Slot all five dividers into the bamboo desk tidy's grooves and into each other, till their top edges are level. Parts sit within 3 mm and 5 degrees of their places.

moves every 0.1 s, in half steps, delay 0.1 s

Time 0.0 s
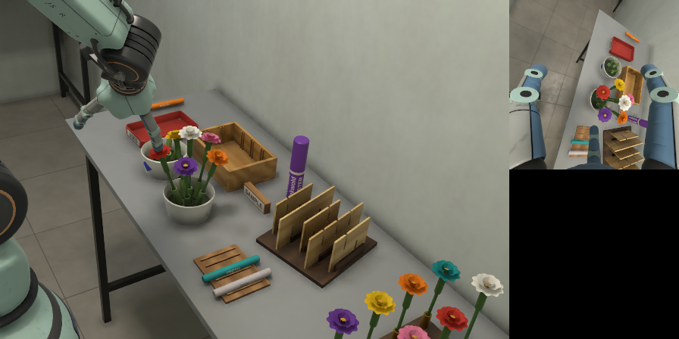C534 R452629477481576562592491539142t500418647i571541647m429541647e415523395

hold
B501502500
B503506500
B506511500
B509517500
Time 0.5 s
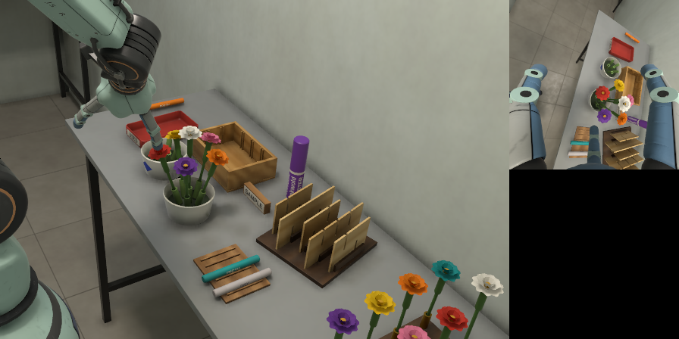C534 R451629478481576562592491539142t500418647i571541647m429541647e415523397

B512523500
B514528500
B516531500
B518533500
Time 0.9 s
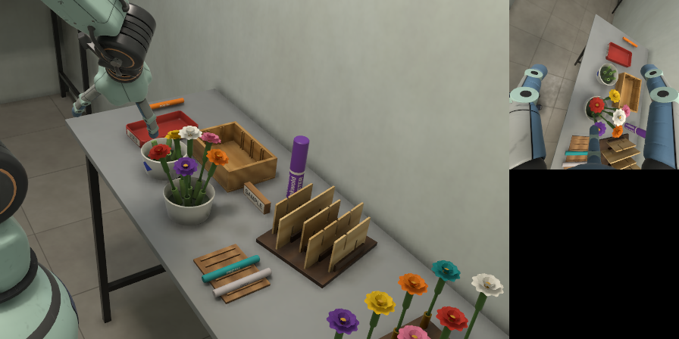C534 R447629492481576562592491539142t500418647i571541647m429541647e410523410

B518534500
B519535500
B519535500
B518534501
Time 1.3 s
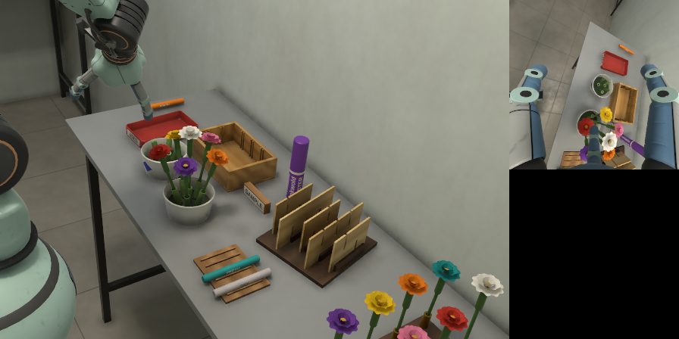C534 R442629506481576562592491539142t500418647i571541647m429541647e406523423

B516532501
B514528500
B513524500
B511520500
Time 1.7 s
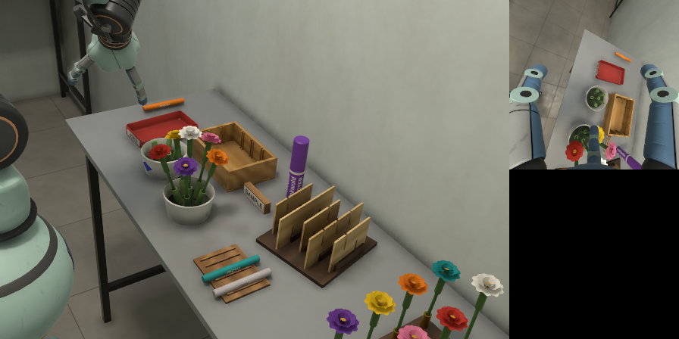C534 R437629521481576562592491539142t500418647i571541647m429541647e401523438

B508514500
B504508500
hold
hold
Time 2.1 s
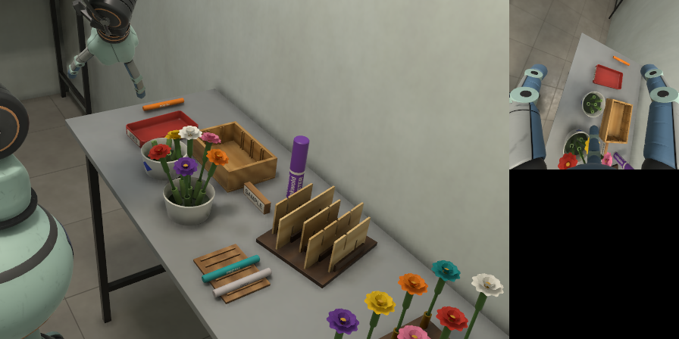C534 R435629527481577562592491539142t500418647i571541647m429541647e399523445

hold
hold
hold
hold
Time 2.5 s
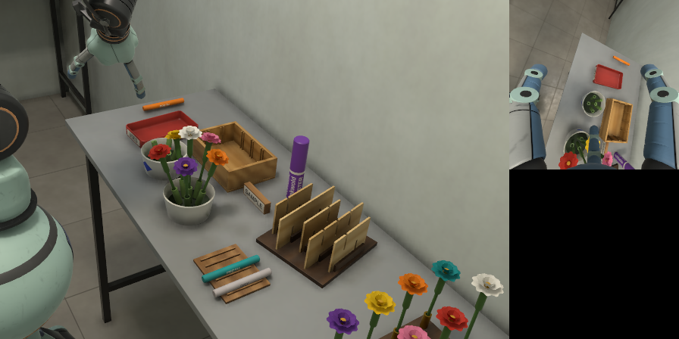C534 R436629526481576562592491539142t500418647i571541647m429541647e399523445

hold
R500488500t500507500i494497500m506497500
R501470498t500512500i490494500m510494500
R506448496498502499500t500511500i490494500m510494500
R518432491497508496500t500509499i491495499m509495499
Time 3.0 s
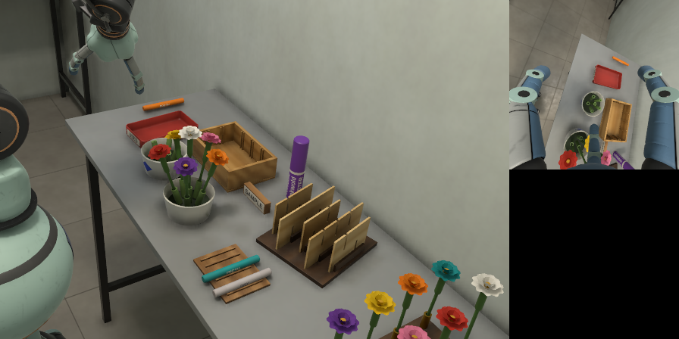C534 R436626526481576562592491539135t500425647i565538647m435538647e397523443

R550436476491520491500t500506500i491495500m509495500
R582450460487532487500t500505500i490495500m510495500
R607472450481540484500t500505500i490494500m510494500
R618494447479542483500t500507500i490494500m510494500
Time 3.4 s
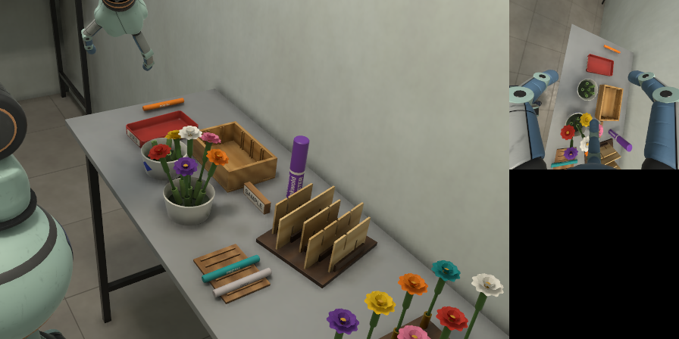C534 R446613521494581559596487527110t500435647i554531647m446531647e387524438

R622504447478542485500t500508500i490494500m510494500
R625508446479544488500t500508500i490494500m510494500
R628508443480542490500t500508500i490494500m510494500
R627508442482540496500t500508500i490494500m510494500
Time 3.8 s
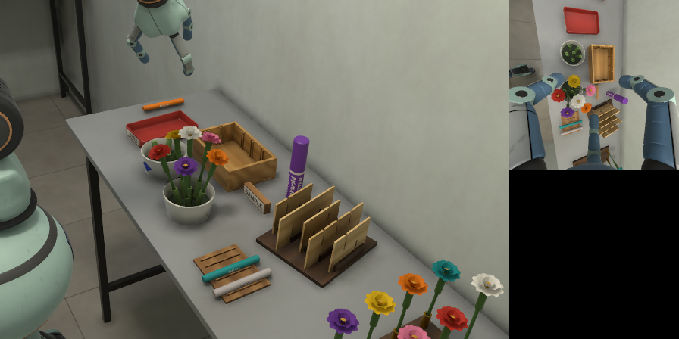C534 R473613509519588544598479499086t500444647i542524647m458524647e391524444

R627510442487540500500t500509500i489494500m511494500
R626510444493538501500t500511500i489494500m511494500
R626510444498536504500t500512500i489494500m511494500
R627510442501536507500t500512500i489494500m511494500
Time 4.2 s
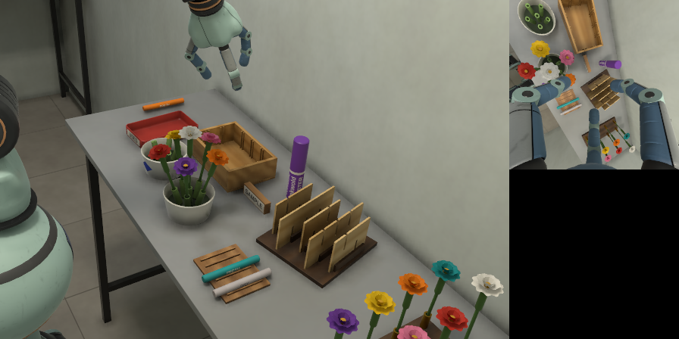C534 R501614497529591529594478473060t500455647i529517647m471517647e407523453

R630512439509534509500t500512500i490494500m510494500
R627514442514530507500t500513500i495497500m505497500
R623526445517530506500t500513500i496498500m504498500
R616544446519528507500t500504500i497498499m503498499
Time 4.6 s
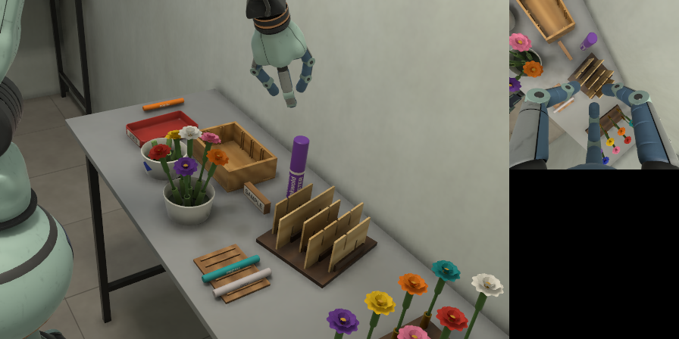C534 R529616485530592527585487450033t500470647i518511647m482511647e430528457

R598574455515522505500t500506497i489494495m511494495
R577604466513516502500t500504500i499499500m501499500
R556628476509512500500t500507498i495497497m505497497
R535634484507508499500t500510497i490494495m509494495
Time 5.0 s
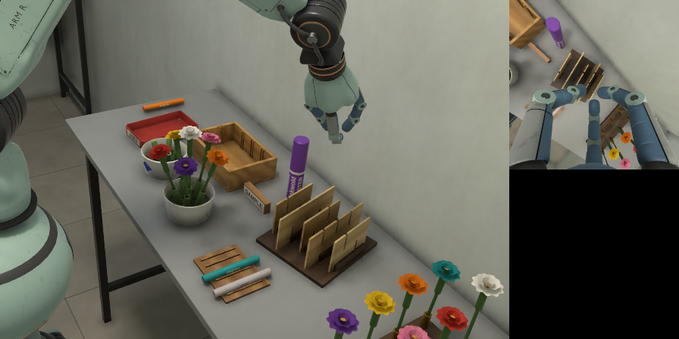C534 R552634475530590533575499434017t500480646i513507645m488507645e457541454

R518626491t500500501i504502502m496502502
R508614497503504499500i507504503m493504503
R502594501
R500574500
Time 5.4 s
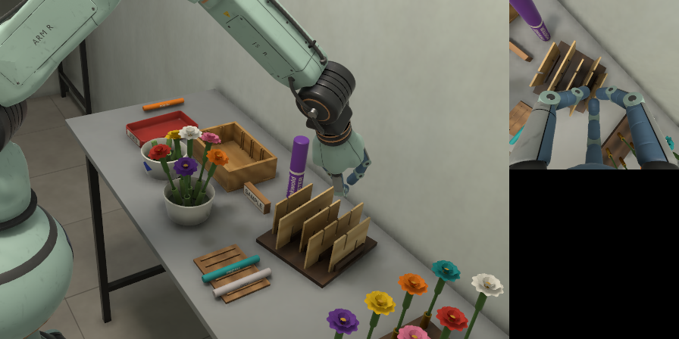C534 R556657473531589534573500432015t500482646i512507645m487507645e467549453

R500548500
R500528500
R498514499
hold
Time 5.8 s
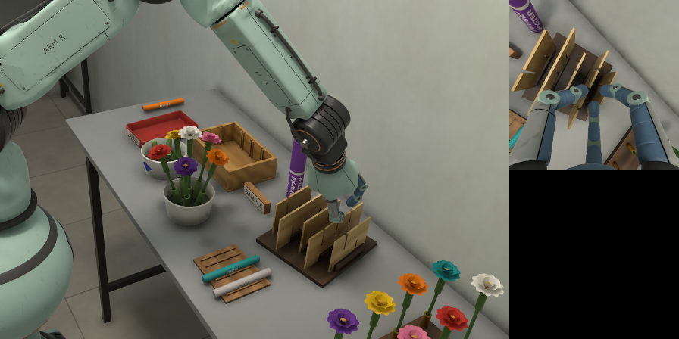C534 R556669473531589534573500431023t500481647i517510646m483510646e472554453

hold
hold
hold
R503506504
R505516507
